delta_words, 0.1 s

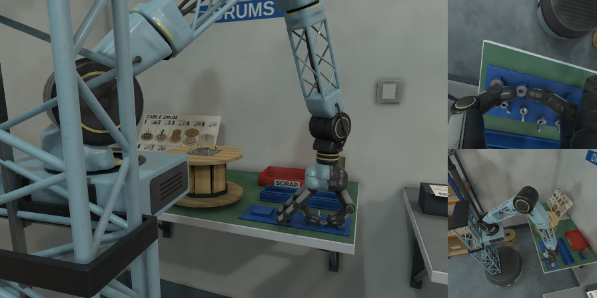R 278 392 874, -2 100 0, -98 -2 18, 16, tips 0 -22 159, 30 121 160, 0 16 161, -30 121 160. Base. Camera 1231, 0 20 98, 100 1 0

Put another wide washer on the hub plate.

R down 1 tipaway 0 close 15t500502498i500499501m500495497r500498501 B500500500
